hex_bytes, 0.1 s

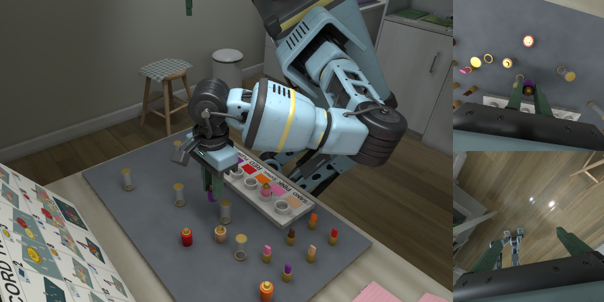R -145 369 1461, 0 100 0, -6 0 100, 110. L -27 510 563, 0 100 0, -62 0 78, 22. Base. Camera 614, 0 59 81, 100 0 0

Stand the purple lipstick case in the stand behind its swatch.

8008008008008008000007308BE815800800800FF5800800800
